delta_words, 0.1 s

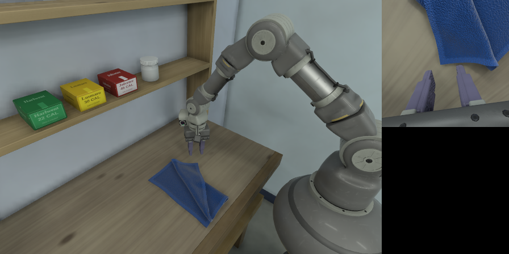R 34 617 700, 0 100 -1, -98 0 -18, 36. Camera 703, 1 58 82, 100 -2 0

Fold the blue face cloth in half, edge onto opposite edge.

R left 2 away 15 cw 3
